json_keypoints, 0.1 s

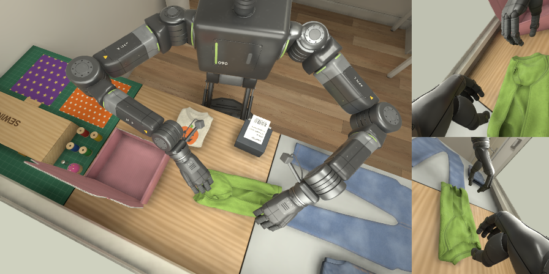R 512 -41 105, 12 11 -99, 61 78 16, 31, tips 15 24 124, 21 70 125, 4 70 125, -13 71 122, -28 73 109. L 575 179 111, 11 -9 -99, -71 69 -14, 32, tips 15 -23 124, 21 -70 125, 4 -70 125, -13 -70 122, -27 -73 110. Base. Camera 613 -1 779, -36 -8 -93, -19 98 -1
{"right": {"points": [497.3, -53.6, 223.6, 496.0, -60.7, 101.1, 527.4, -20.7, 109.2], "thumb": [14.6, 23.6, 124.3], "index": [21.0, 70.0, 125.1], "middle": [4.1, 70.1, 125.4], "ring": [-13.0, 71.0, 121.9], "little": [-27.8, 72.6, 109.4]}, "left": {"points": [562.1, 189.4, 229.6, 557.1, 197.0, 107.1, 593.8, 161.1, 114.4], "thumb": [15.0, -23.4, 124.3], "index": [21.0, -70.4, 125.1], "middle": [3.9, -70.1, 125.2], "ring": [-12.7, -70.5, 121.8], "little": [-27.4, -72.9, 109.6]}, "base": [0.0, 0.0, 0.000]}

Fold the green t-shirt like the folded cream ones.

{"right": {"points": [483.6, -72.8, 229.9, 480.7, -82.9, 107.4, 507.8, -38.2, 114.5], "thumb": [14.8, 23.3, 124.4], "index": [21.0, 71.0, 125.1], "middle": [4.1, 70.5, 125.3], "ring": [-12.9, 71.5, 121.9], "little": [-27.8, 72.8, 109.4]}, "left": {"points": [577.4, 168.5, 240.6, 571.1, 179.7, 118.3, 602.8, 137.0, 124.5], "thumb": [15.1, -22.7, 124.3], "index": [21.0, -70.9, 125.0], "middle": [3.9, -71.7, 125.2], "ring": [-12.7, -72.1, 121.8], "little": [-27.4, -73.3, 109.6]}, "base": [-0.1, 0.0, 0.000]}
